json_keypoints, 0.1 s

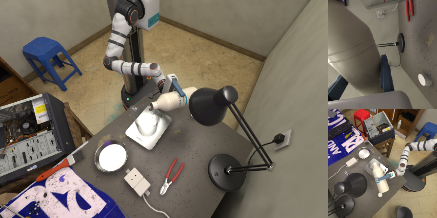R 526 -390 903, 87 -50 0, -9 -16 -98, 77. Camera 669 -783 1515, -25 47 -84, 84 54 5
{"arm": {"points": [422.6, -329.5, 903.6, 531.1, -382.0, 950.8, 521.9, -397.1, 855.4]}}

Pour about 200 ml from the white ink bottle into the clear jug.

{"arm": {"points": [422.7, -327.2, 907.0, 529.6, -381.9, 950.6, 523.5, -392.7, 864.1]}}
